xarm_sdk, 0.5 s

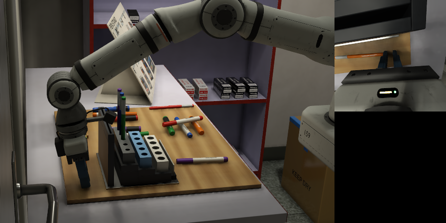R 735 -33 26, -19 2 -98, 8 100 0, 15. Base. Camera 865 1090 630, -26 -90 -36, -97 26 4
arm.set_servo_cartesian([735.1, -33.3, 26.3, 179.8, -11.1, 175.3])
arm.set_gripper_position(113)
base.move(0.0, 0.0, 0.0)

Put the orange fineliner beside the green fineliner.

arm.set_servo_cartesian([735.2, -42.4, 31.1, 179.9, -11.1, 175.2])
base.move(-0.2, 0.0, 0.0)
